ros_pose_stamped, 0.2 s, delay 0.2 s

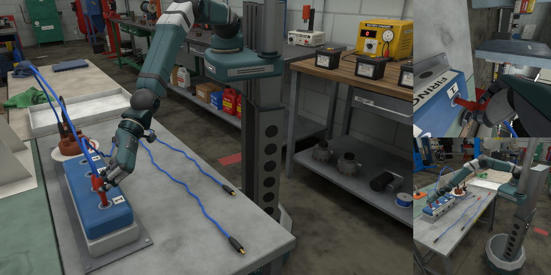R 553 633 988, 78 12 -62, -20 98 -5, 8, tips 16 30 124, 16 60 125, 7 45 62. Base. Camera 415 1296 1414, -17 -88 -45, -98 21 -5
pose: {position: {x: 0.5531, y: 0.6328, z: 0.9880}, orientation: {x: -0.100, y: 0.894, z: 0.020, w: 0.437}}
gripper: {position: 0.0075}
thumb: {thumb_x: 0.0156, thumb_y: 0.0303, thumb_z: 0.1242}
index: {index_x: 0.0158, index_y: 0.0604, index_z: 0.1251}
middle: {middle_x: 0.0069, middle_y: 0.0453, middle_z: 0.0619}
base: {forward: 0.0000, left: 0.0000, turn_left: 0.000}

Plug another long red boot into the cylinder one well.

pose: {position: {x: 0.5532, y: 0.6330, z: 0.9838}, orientation: {x: -0.099, y: 0.893, z: 0.019, w: 0.438}}
gripper: {position: 0.0000}
thumb: {thumb_x: 0.0156, thumb_y: 0.0464, thumb_z: 0.1192}
index: {index_x: 0.0178, index_y: 0.0455, index_z: 0.1201}
middle: {middle_x: 0.0069, middle_y: 0.0453, middle_z: 0.0629}
